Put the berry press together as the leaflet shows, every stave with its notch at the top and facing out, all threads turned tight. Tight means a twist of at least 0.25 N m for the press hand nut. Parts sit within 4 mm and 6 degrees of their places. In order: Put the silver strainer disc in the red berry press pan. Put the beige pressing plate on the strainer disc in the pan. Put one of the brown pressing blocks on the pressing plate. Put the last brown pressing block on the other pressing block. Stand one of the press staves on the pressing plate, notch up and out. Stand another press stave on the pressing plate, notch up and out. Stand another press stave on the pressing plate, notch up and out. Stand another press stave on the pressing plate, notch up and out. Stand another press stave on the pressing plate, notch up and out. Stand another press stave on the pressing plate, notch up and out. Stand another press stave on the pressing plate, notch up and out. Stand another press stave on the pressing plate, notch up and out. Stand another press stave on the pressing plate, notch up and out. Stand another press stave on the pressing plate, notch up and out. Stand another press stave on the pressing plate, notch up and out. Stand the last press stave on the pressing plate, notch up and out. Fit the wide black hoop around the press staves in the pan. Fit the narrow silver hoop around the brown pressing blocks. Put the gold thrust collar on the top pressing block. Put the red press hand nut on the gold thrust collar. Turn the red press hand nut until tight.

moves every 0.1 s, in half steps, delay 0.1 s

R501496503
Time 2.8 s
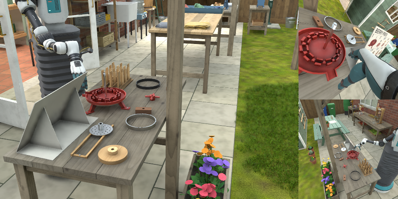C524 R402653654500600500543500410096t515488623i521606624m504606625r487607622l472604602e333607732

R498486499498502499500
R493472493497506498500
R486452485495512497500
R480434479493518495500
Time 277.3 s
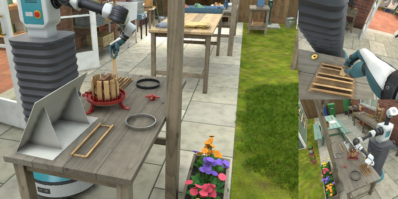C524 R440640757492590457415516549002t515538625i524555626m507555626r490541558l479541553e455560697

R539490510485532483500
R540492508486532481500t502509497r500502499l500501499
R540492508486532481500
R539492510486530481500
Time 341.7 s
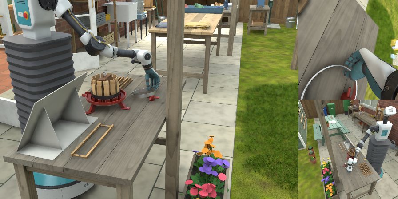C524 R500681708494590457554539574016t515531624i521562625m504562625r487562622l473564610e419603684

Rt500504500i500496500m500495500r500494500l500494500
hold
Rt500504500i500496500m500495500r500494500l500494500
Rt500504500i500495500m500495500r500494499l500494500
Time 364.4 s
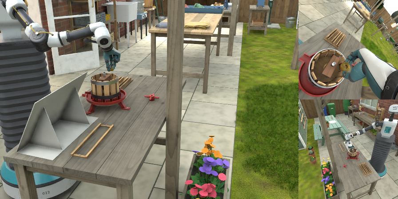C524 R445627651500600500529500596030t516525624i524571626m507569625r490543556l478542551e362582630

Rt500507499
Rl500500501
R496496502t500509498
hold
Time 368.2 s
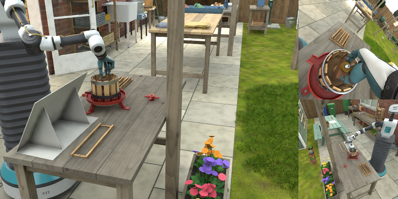C524 R435638653498600499529501596058t515510624i524583626m506583626r490541565l479540559e353584625

R499476502501500498500
R499452502
R497426501
R496410502
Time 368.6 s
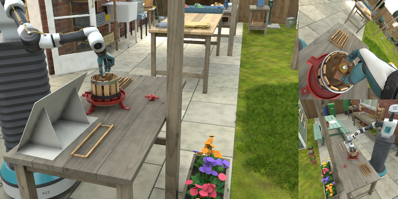C524 R435630653499600500529500596058t515510624i524583626m506583626r490541566l478539559e353579621

R497420501
R499440502
R499468502
R498488503
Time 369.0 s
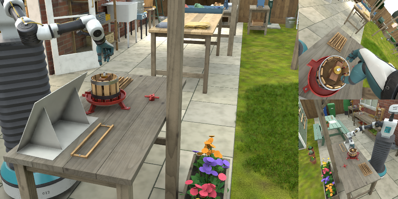C524 R435617653499600500529501596058t515510624i524583626m506583626r490541566l478539559e353570617

hold
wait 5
R500498500
hold
R499496502
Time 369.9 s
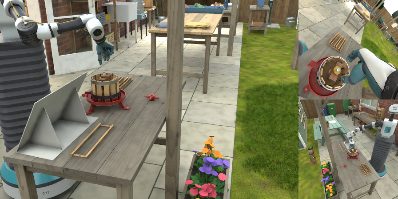C524 R435618653498600500529500596058t515510624i524583626m506583626r490541566l478539559e354570617

hold
R498496503 B502499503
B509496512
B520493525
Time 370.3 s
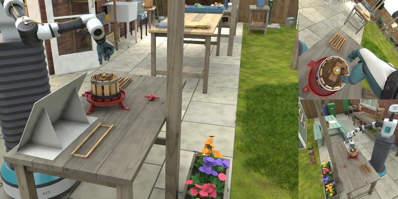C524 R437617655499600500527500596058t515510624i524583626m506583626r490541566l478539559e357570618

B530490537
B538487548
B542485554
B545485557
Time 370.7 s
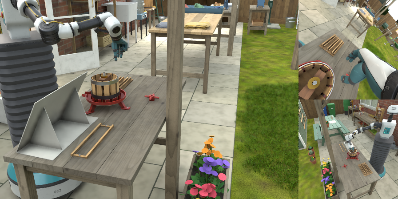C524 R462618677498600500515500599058t515510624i524583626m506583626r490541566l478539559e386572630

B545485557
B543486554
B536488546
B529490537
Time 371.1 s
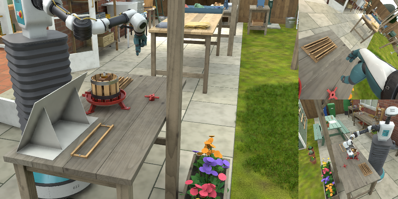C524 R486618706498600499499501600058t515510624i524583626m506583626r490541566l478539559e418570646

B520493526
B509497513
hold
hold
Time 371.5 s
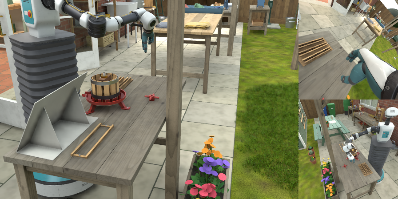C524 R492618717498600499494501600058t515510624i524583626m506583626r490541566l478539559e427569652

hold
hold
hold
hold
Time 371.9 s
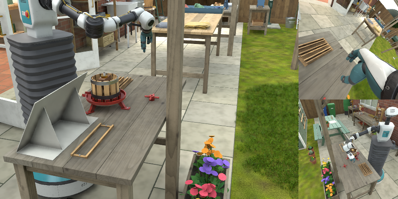C524 R491617716499600500494500600058t515510624i524583626m506583626r490541566l478539559e427571653

hold
hold
hold
R498508492500508500500
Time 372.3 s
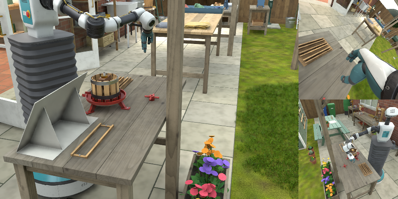C524 R491617716498600499494500600058t515510624i524583626m506583626r490541566l478539559e427571653

R504522481500516500500
R507538468500526500500
R510546461501532498500
R511552456501536498500
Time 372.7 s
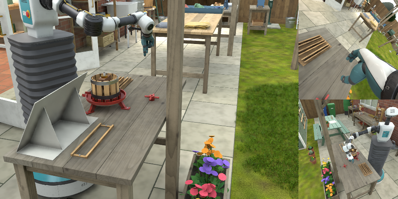C524 R493625710498600500511500599058t515510624i524583626m506583626r490541566l478539559e425565647

R511554456498536499500
R509554458498536499500
R511552456499536497500
R509552455501538498500
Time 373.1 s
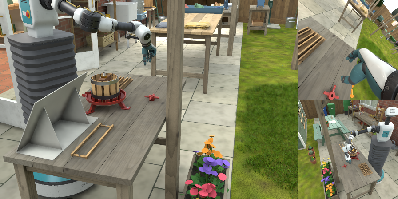C524 R496637700499600500536500593058t515510624i524583626m506583626r490541566l478539559e422561643

R509554455500538500500
R511556456500536500500
R509554458498536499500
R509552458498536499500
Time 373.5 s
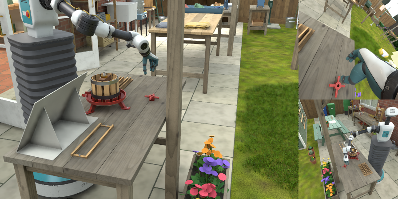C524 R499649691499600501560500580058t515510624i524583626m506583626r490541566l478539559e418568642

R509554458498536499500
R509556458499538497500
R511554459499538497500
R511558459498534499500
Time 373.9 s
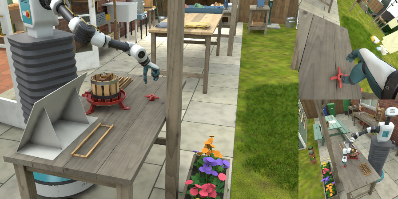C524 R501661682500600501579500561058t515510624i524583626m506583626r490541566l478539559e412580644

R509560465498530499500
R505556479498520499500
R501546491498510499500
R499524497
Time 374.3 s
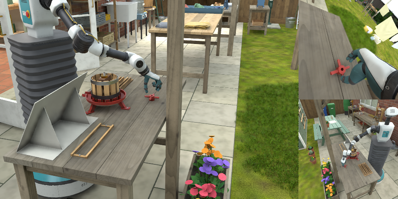C524 R503673676500600500588500548058t515510624i524583626m506583626r490541566l478539559e410591652

R497506501
hold
hold
hold
hold
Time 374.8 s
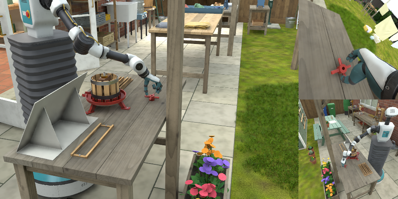C524 R503675676500600500588500548058t515510624i524583626m506583626r490541566l478539559e410592652

hold
R499494504
hold
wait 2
R495508504
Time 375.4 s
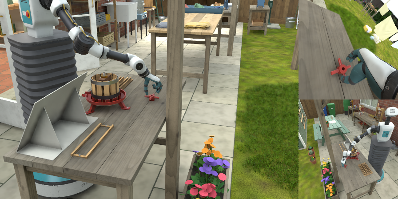C524 R503675676500600500588500548058t515510624i524583626m506583626r490541566l478539559e410592653

R495520504
R497528505502502501500
R497528505
R498526503
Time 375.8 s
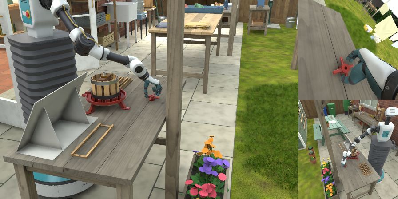C524 R503680677500600501588500547058t515510624i524583626m506583626r490541566l478539559e410596657

R496522502
R498510503
hold
R497496501
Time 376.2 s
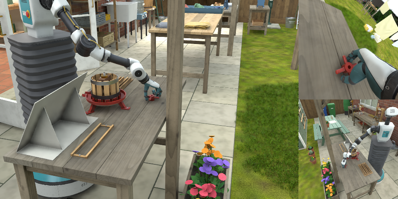C524 R503684677500600501588500547058t515510624i524583626m506583626r490541566l478539559e411598661

hold
hold
Rt500506500i500495500m500494500
Rt500512500i500489500m500488500
Rt500512500i500489500m500487500
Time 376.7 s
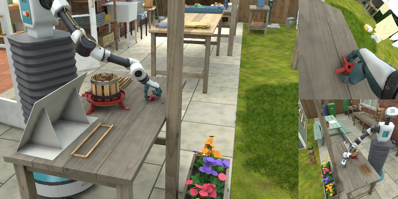C524 R503684677500600501588500547053t515513624i524581626m506580626r490541566l478539559e411598661

Rt500511500i500488500m500488500
Rt500505500i500494500m500494500
Rt500499500i500499500m500499500
Rt501505498i500498499m500498498r500500499l501500499
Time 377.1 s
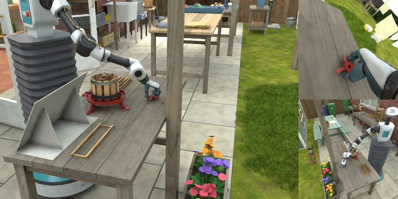C524 R503684676500600501588500547030t515523625i524569626m506568626r490541566l478539559e411598661

Rt501511497i499495498m500494497r500500497l501500497
Rt501508498i500496499m500496498
R498494503t501510498i499495499m499495498r500500497
Rt501512498i500495499m499494498r500500497l501500498
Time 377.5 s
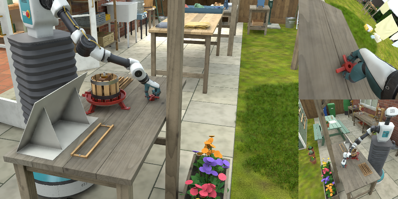C524 R503684676500600501588500547028t515525624i523568625m507567625r490541564l479540557e411598661

Rt501515496i499492498m499491497l501501498
Rr500500497l500500498
R496490502i499492498r500500497l500500498
R497470501t501514497m500492498l500500498
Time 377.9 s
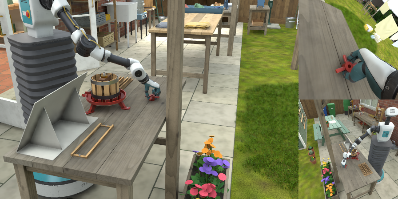C524 R503684677500600501588500547026t515525624i523567625m506566624r490540561l479540554e411597660

R498444503r500501497l500501498
R497416515498498499500
R492400529498496499500
R488404557500494500500r500501498l500501499
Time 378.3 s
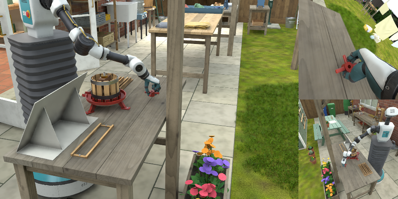C524 R503675677500600500588500548027t515525624i523566625m506566625r490541558l478541552e409592652

R482420582502492501500
R482430594502490501500t500513497i500495499m500494498r500501499l500501499
R483432595500488500500t500512497r500501499
R483432595500488500500
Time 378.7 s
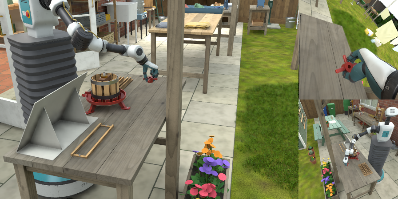C524 R499656694500600500585500553027t515525624i523567625m506566625r490542556l478542551e411584646

R483432595500490500500t500511497m500495498
R482434594500490500500i499496499
R482432594500488500500
R482430597500488500500
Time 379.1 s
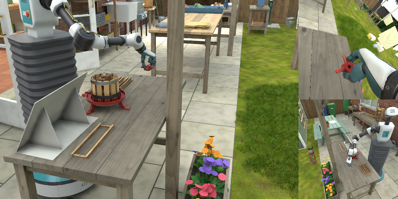C524 R496643714500600500580500560027t515524624i523567625m507566625r490543556l478542551e413589652

R483432595500490500500t501513497i500495499m499494498
R482434594500490500500i500494499m499493498
R483436588500490500500t501514497
R487444576500490500500
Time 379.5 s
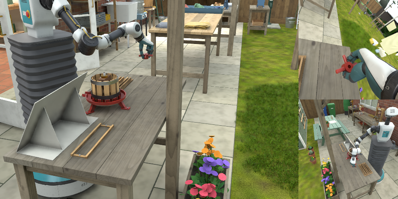C524 R493631731500600500576500565027t515525624i524567625m506566625r490543556l478542551e414597664

R490460554m500493498
R492478529500496500500t501512497
Ri499495499m500494498
Rt500511498
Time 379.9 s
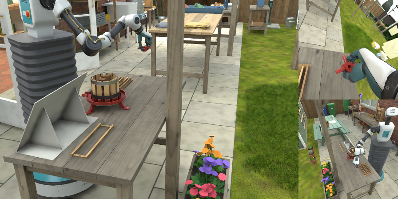C524 R491623743500600499573500569027t515525624i524566625m506566625r490543556l478542551e416603678

Rt500510498i499496499m500495498
hold
Rt501509498
Ri500497499
R497496501
